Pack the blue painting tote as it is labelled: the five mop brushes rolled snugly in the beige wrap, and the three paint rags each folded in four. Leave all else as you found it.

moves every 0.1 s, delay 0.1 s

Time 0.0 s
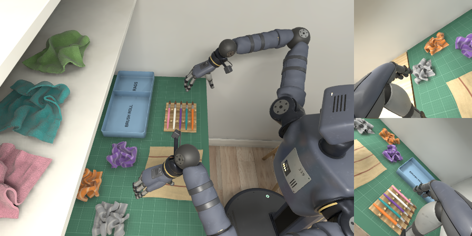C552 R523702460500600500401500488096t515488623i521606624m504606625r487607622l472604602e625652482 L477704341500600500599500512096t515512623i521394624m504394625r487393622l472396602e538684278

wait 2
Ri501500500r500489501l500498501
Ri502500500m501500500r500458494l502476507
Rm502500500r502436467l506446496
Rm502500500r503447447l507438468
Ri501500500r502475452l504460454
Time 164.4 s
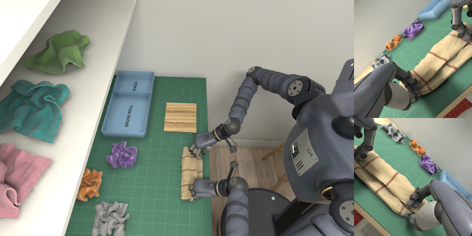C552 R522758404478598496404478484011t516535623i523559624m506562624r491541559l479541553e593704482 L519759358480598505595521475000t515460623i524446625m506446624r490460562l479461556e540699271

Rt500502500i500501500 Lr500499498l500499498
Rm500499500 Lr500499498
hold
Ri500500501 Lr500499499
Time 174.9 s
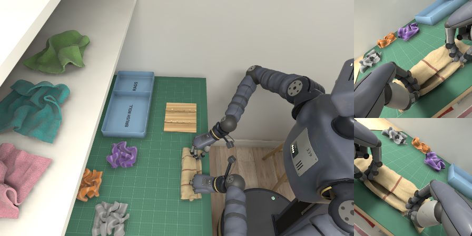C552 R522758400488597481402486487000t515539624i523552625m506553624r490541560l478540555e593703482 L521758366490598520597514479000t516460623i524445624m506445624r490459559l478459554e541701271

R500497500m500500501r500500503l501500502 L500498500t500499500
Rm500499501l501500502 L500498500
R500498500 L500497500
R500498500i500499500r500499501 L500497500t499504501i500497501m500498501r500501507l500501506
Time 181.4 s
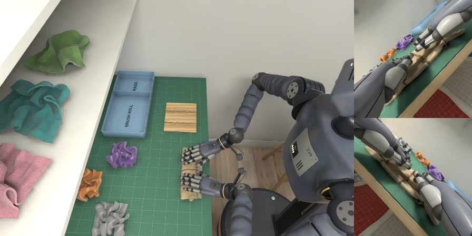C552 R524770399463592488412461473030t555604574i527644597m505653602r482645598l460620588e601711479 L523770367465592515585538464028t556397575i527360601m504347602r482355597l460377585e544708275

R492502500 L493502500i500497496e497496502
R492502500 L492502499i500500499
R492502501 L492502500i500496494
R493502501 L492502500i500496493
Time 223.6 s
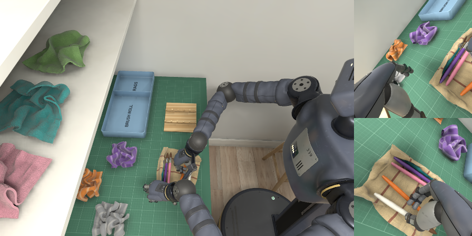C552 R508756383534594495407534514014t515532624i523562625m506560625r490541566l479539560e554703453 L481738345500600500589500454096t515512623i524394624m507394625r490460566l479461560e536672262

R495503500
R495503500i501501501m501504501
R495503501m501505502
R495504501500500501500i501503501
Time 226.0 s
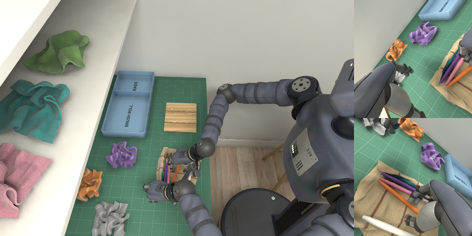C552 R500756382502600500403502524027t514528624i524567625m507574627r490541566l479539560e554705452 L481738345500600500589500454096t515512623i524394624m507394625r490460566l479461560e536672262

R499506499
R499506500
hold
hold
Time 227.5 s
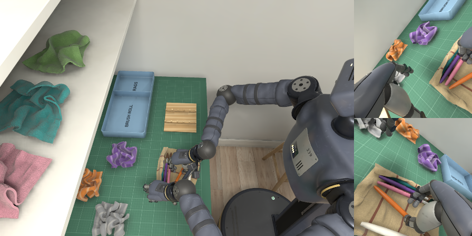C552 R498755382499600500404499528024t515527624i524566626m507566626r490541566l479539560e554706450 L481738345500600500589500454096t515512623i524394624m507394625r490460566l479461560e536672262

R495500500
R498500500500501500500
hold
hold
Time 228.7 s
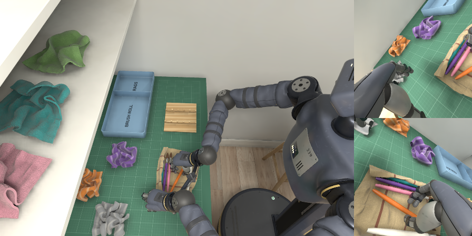C552 R500756381499600500410500544024t515527624i524566626m507567626r490541566l479539560e553708445 L480739337500600500589500454096t515512623i524394624m507394625r490460566l479461560e539672256

R500507500 L500501496
R500506500 L500501496
hold
R500501500
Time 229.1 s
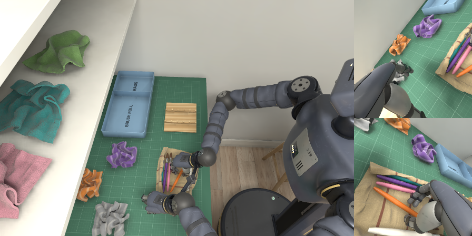C552 R500759381500600500410500544024t515527624i524566626m507567626r490541566l479539560e553709445 L480740335500600500589500454096t515512623i524394624m507394625r490460566l479461560e540671255

hold
hold
Rt500505500i500494499m500494499
hold
Ri500494500m500494500
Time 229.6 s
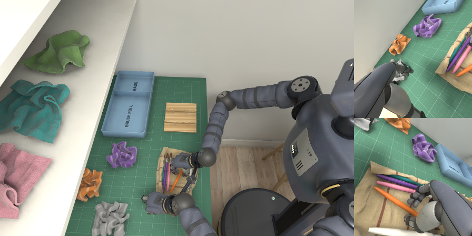C552 R500760381500600500410500544019t515529624i524564625m507564625r490541566l479539560e553709445 L480740335500600500589500454096t515512623i524394624m507394625r490460566l479461560e540671255

Rt500504500i500496500m500495500
Rt500504500i500496500m500496500
Ri500497500
Ri500499500
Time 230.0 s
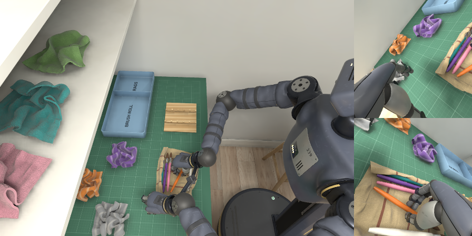C552 R500760381500600500410500544009t515534624i524558625m507558625r490541566l479539560e553709445 L480740335500600500589500454096t515512623i524394624m507394625r490460566l479461560e540671255

Rt500505498i499498499m500498499r500500498l500500498
Rr500500497
Rt500506498i500496499m499496499l501500497
Rt500505499r500500497
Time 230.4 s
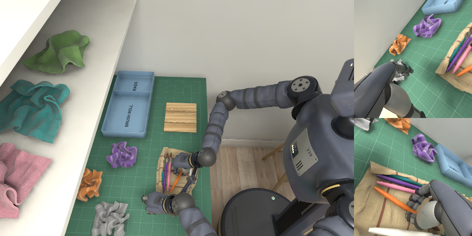C552 R500759381500600500410500544008t515535624i523558625m507558625r490541564l479539558e553709445 L480740335500600500589500454096t515512623i524394624m507394625r490460566l479461560e540671255

Rr500500497l500500498
Rl500500498
R501499500i499498499r499501498l500500498
R501496500
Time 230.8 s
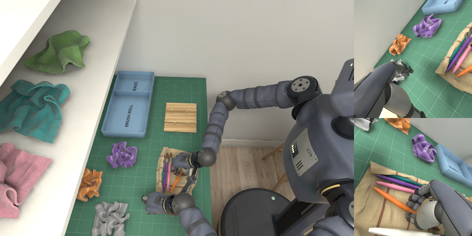C552 R500759381499600500410500544007t515534624i524557625m506557625r491541561l479540555e553709445 L480740335500600500589500454096t515512623i524394624m507394625r490460566l479461560e540671255

R500494500
R500493500r500501499l500501499
R499493500
R497494501500497500500
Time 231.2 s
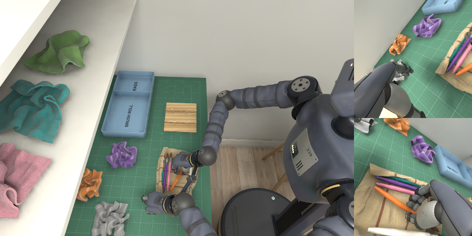C552 R500757381499600500410500544007t515535624i524557625m506557625r490542559l478540554e553709445 L480740335500600500589500454096t515512623i524394624m507394625r490460566l479461560e540671255

R495496501500494500500
R493497502500491500500 L500500500
R492498502500489500500
R491499502500488500500
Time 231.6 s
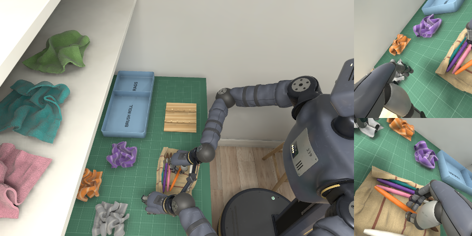C552 R498755381500600500406500534007t515535624i523557625m506556625r490542559l478541554e553707447 L480740335500600500589500454096t515512623i524394624m507394625r490460566l479461560e540671255

R491499502500488500500e500490510
R491499502500488500500
R492499502500489500500
R492499502500489500500
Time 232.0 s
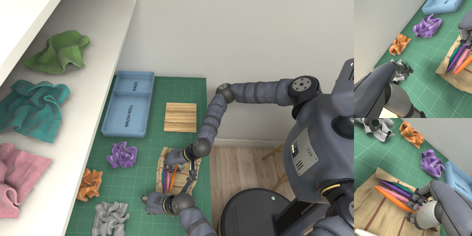C552 R494755382500600500401500517004t515537624i523556625m506555625r490542559l478541554e553703451 L480740335500600500589500454096t515512623i524394624m507394625r490460566l479461560e540671255

R493499502500491500500t500502499i500499500
Rt500496501i501503501m501502501r500498507l501499506
Rt500497501i501502501m501503501r500499504l500499503
hold
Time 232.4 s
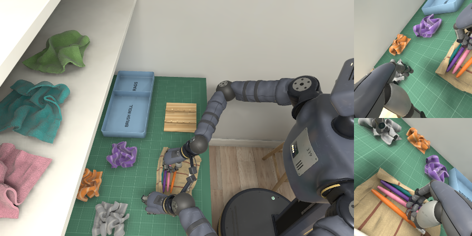C552 R491755383500600500400500507002t515538623i524556625m506555625r490541562l479540556e553701453 L480740335500600500589500454096t515512623i524394624m507394625r490460566l479461560e540671255

Rr500500502l500500502
R501498500500502500500
R504494499500505500500
R506491498500507500500r500500501
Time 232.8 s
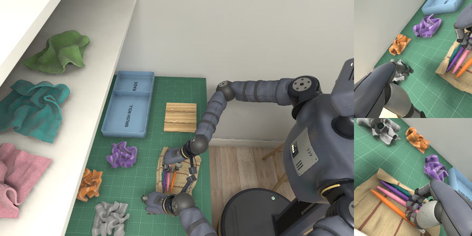C552 R492754383500600500400500509005t515536624i524557625m507557626r490540565l478539559e553701453 L480740335500600500589500454096t515512623i524394624m507394625r490460566l479461560e540671255

R506491498500508500500
R504493498500506500500
R502497499
hold
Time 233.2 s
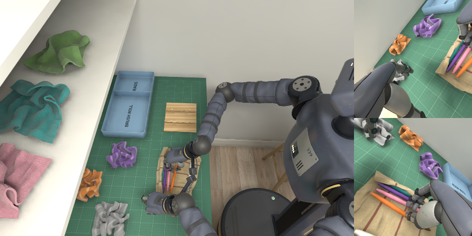C552 R494751382500600500402500519005t515536624i524557625m507557626r490541566l479539559e552702451 L480740335500600500589500454096t515512623i524394624m507394625r490460566l479461560e540671255

hold
Rt500499501i500502501m500499499
Rt499489503i499514503m499494494
Rt500476503i497529503m498484475
Rt500462500i494540499m499486459
Rt501463497i493533496m500494459
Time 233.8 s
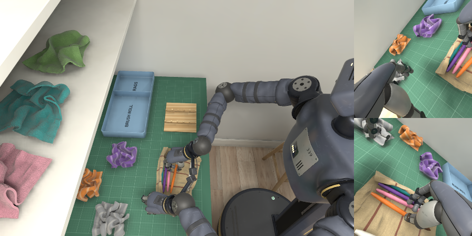C552 R494751382500600500402500519018t515527627i523570628m506549617r490541566l479539559e552702451 L480740335500600500589500454096t515512623i524394624m507394625r490460566l479461560e540671255

Rt500474496i495521495m501501475
Rt500486497i496510497m501501491
Ri498504499m501501496
hold
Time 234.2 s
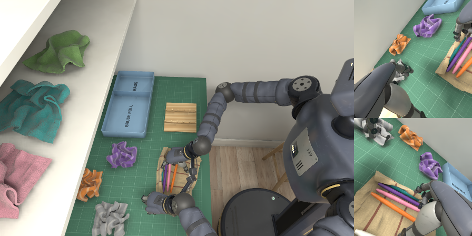C552 R494751382500600500402500519068t515490624i517604624m506543577r490541566l479539559e552702451 L480740335500600500589500454096t515512623i524394624m507394625r490460566l479461560e540671255

Rt500501500i500498500
Rt500509501i500491501
Rt500515501i500488501
Rt500514498i500489500
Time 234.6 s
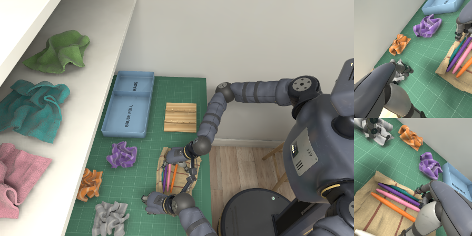C552 R494751382500600500402500519067t515491624i515602625m506544574r490541566l479539559e552702451 L480740335500600500589500454096t515512623i524394624m507394625r490460566l479461560e540671255

Rt500512493i500488492
Rt500512485i500488485
Rt501511485i501488483
Rt501512489i501490489
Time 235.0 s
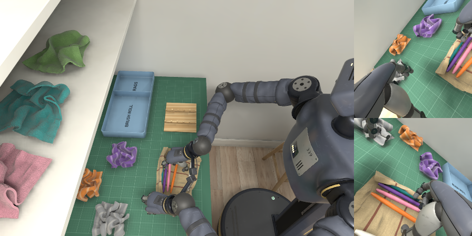C552 R494751382500600500402500519039t515509618i515583619m506544574r490541566l479539559e552702451 L480740335500600500589500454096t515512623i524394624m507394625r490460566l479461560e540671255

Rt501512495i501490496
Ri501490499
Rt501508499i501495500
Ri501495500
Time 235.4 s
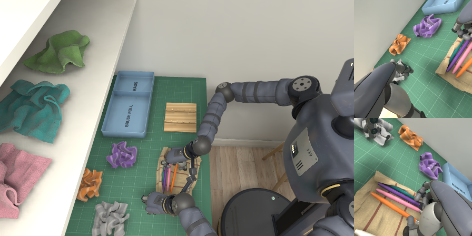C552 R494751382500600500402500519019t517523607i517571608m506544574r490541566l479539559e552702451 L480740335500600500589500454096t515512623i524394624m507394625r490460566l479461560e540671255

Rt499496499i500499499m500500499
Rt500495500i500499500m499500500
Rt500501500i500499500
Rt501503500
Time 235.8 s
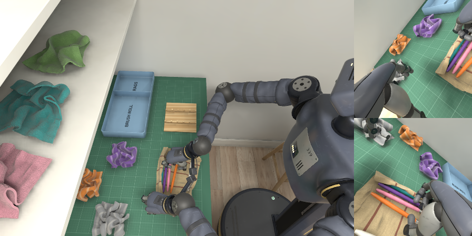C552 R494751382500600500402500519017t516523606i517567607m506544574r490541566l479539559e552702451 L480740335500600500589500454096t515512623i524394624m507394625r490460566l479461560e540671255

Rt500504500
Rt500501500i500498500m501500500
Ri500499500
hold
Rt500501500
hold
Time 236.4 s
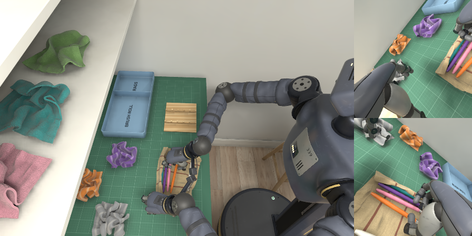C552 R494751382500600500402500519012t517527606i518565608m507544574r490541566l479539559e552702451 L480740335500600500589500454096t515512623i524394624m507394625r490460566l479461560e540671255

hold
R501507500499500495500
R502515501498500490500
R503519501497501488500
R503518501498501488500
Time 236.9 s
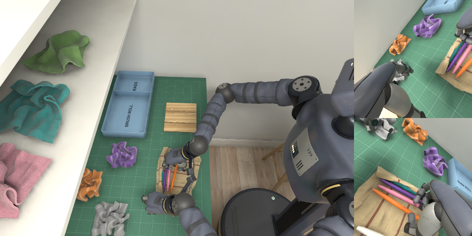C552 R495755382509600498402510519012t517528606i518565608m507544574r490541566l479539559e552702451 L480740335500600500589500454096t515512623i524394624m507394625r490460566l479461560e540671255

R502514500499500492500e498500497
R501510500499500496500
R500507501
R501506501500500499500
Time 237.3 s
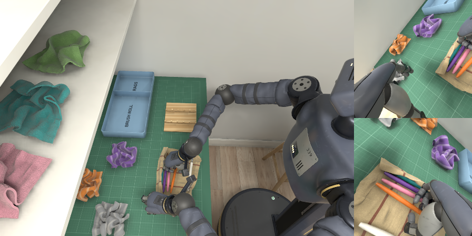C552 R496761382520598496404520519012t517528606i518565608m507544574r490541566l479539559e552703449 L480740335500600500589500454096t515512623i524394624m507394625r490460566l479461560e540671255

R501506500
R502508500500500500500
R503509500501500503500
R505510500501500506500i499502502
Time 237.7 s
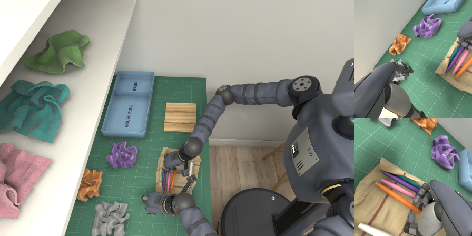C552 R496761382518598496404518519011t517528606i518564606m507543574r490541566l479539559e552704449 L480740335500600500589500454096t515512623i524394624m507394625r490460566l479461560e540671255

R506510500502500507500
R507510500502500508500i499503503
R506510500502500507500
R506510500502500506500
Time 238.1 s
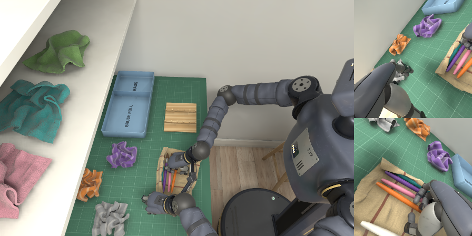C552 R497762382504600499402504519011t517528606i518565607m507544574r490541566l479539559e554706451 L480740335500600500589500454096t515512623i524394624m507394625r490460566l479461560e540671255

hold
hold
R502508501500500498500
hold
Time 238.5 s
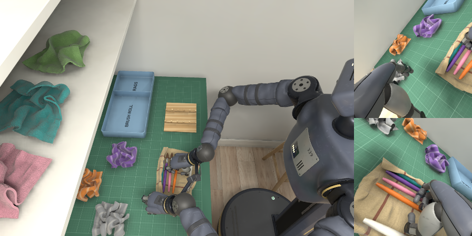C552 R498763381498600500402498519012t517528606i517567608m507544574r490541566l479539559e556707451 L480740335500600500589500454096t515512623i524394624m507394625r490460566l479461560e540671255

Ri500499501
hold
R501507501
R501505501i500499501
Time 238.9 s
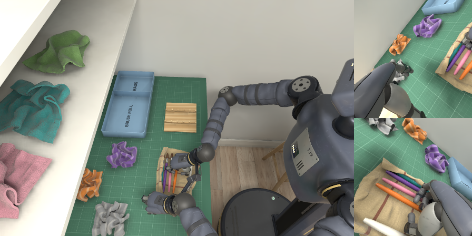C552 R498763381497600500402497519012t517528606i517567608m507544574r490541566l479539559e556708451 L480740335500600500589500454096t515512623i524394624m507394625r490460566l479461560e540671255

R501503501i500498501
R501501501
R501499501
R501497501i500499500
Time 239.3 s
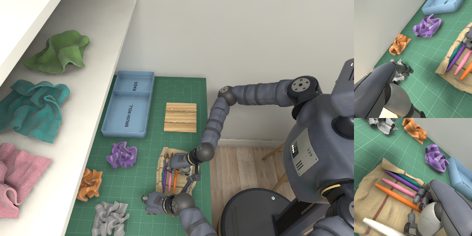C552 R498762381499600500402499519012t517528606i517565609m507543574r490541566l479539559e556707451 L480740335500600500589500454096t515512623i524394624m507394625r490460566l479461560e540671255

R501495501i500499499
R502491500i500500499
R505489501e498493504
R514493503500499500500i500501499
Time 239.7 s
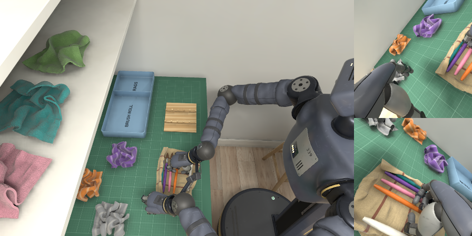C552 R499759382500600500402500519011t517528606i517565608m507544574r490541566l479539559e555707452 L480740335500600500589500454096t515512623i524394624m507394625r490460566l479461560e540671255

R523498506500498500500
R528500506500497500500
R526501506
R518505504500499499500
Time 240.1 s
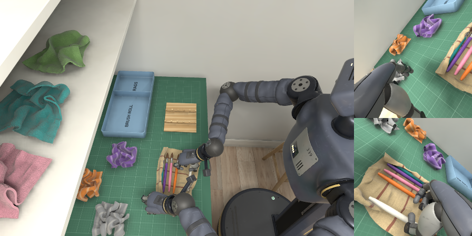C552 R508758384499600500401499516011t517528606i517566607m507544574r490541566l479539559e558706456 L480740335500600500589500454096t515512623i524394624m507394625r490460566l479461560e540671255

R509508502500499499500
R503510500500499500500
R501509500
R500507500
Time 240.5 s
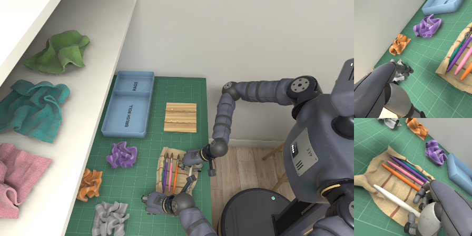C552 R512762385500600500401500515011t517528606i517566607m507544574r490541566l479539559e561707458 L480740335500600500589500454096t515512623i524394624m507394625r490460566l479461560e540671255

R500506500
R500505500
R500504500
hold
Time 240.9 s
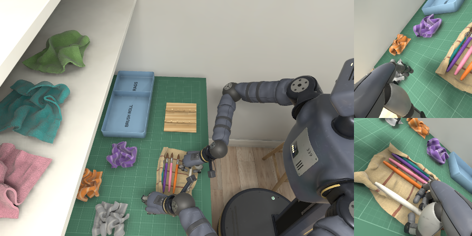C552 R512764385500600500401500515011t517528606i517566607m507544574r490541566l479539559e562709458 L480740335500600500589500454096t515512623i524394624m507394625r490460566l479461560e540671255

hold
Rt500501500
Rt501505500i501495500
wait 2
Rt500502500i500495500
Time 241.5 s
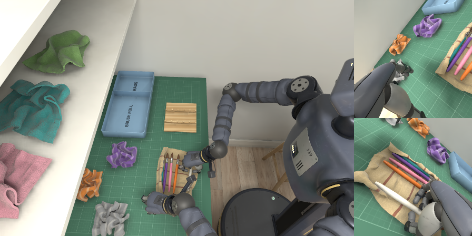C552 R512764385500600500401500515006t518531607i518562608m507544574r490541566l479539559e562709458 L480740335500600500589500454096t515512623i524394624m507394625r490460566l479461560e540671255

hold
Rt499502500i500495500
Rt500503500i500499500
Rt500501499i500498499
